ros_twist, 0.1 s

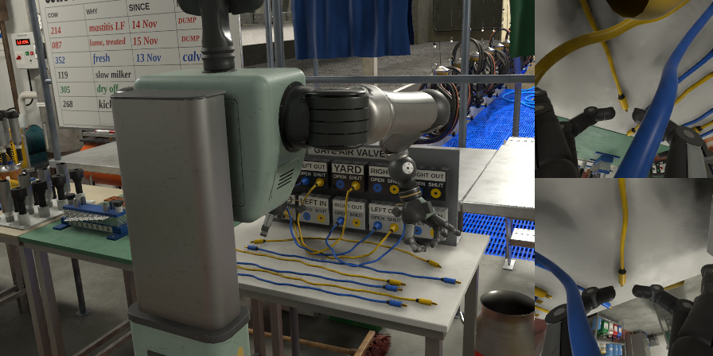R 590 -280 45, -10 -35 -93, 90 -44 7, 21, tips 0 -20 129, 23 102 129, 0 19 131, -23 103 129. L 548 218 42, -3 36 -93, -95 -30 -8, 21, tips 0 20 129, 23 -105 127, 0 -19 130, -23 -103 129. Base. Camera -842 -633 668, 83 49 -27, 50 -86 -6

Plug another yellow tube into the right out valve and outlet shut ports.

right_twist: {linear: {x: 0.000, y: 0.000, z: 0.000}, angular: {x: 0.00, y: 0.00, z: 0.00}}
right_gripper: {position: 0.021}
right_thumb: {thumb_x: 0.000, thumb_y: 0.000, thumb_z: 0.000}
right_index: {index_x: 0.000, index_y: 0.000, index_z: 0.000}
right_middle: {middle_x: 0.000, middle_y: 0.000, middle_z: 0.000}
right_ring: {ring_x: 0.000, ring_y: 0.000, ring_z: 0.000}
left_twist: {linear: {x: 0.005, y: -0.003, z: -0.001}, angular: {x: 0.00, y: 0.00, z: 0.05}}
left_gripper: {position: 0.021}
left_thumb: {thumb_x: 0.000, thumb_y: 0.000, thumb_z: 0.000}
left_index: {index_x: 0.000, index_y: -0.014, index_z: -0.012}
left_middle: {middle_x: 0.000, middle_y: 0.000, middle_z: 0.000}
left_ring: {ring_x: 0.000, ring_y: 0.000, ring_z: 0.000}
cmd_vel: {linear: {x: 0.000, y: 0.000}, angular: {z: 0.00}}
